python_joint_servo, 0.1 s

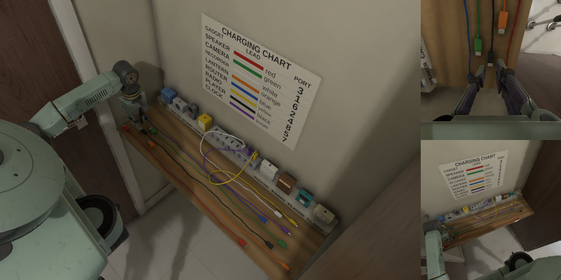R joints -96 103 81 98 76 97 81, 581 366 57, 0 0 -100, -100 -10 0, 21. Torso joints 611. Base. Camera 232 -410 960, 43 44 -79, 73 -69 1
arm.servo_j([-1.682, 1.789, 1.417, 1.708, 1.333, 1.685, 1.418])
arm.gripper.move(0.021)
torso.move(0.611)
base.move(0.000, 0.000, 0.000)

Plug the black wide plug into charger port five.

arm.servo_j([-1.683, 1.815, 1.434, 1.715, 1.311, 1.663, 1.100])
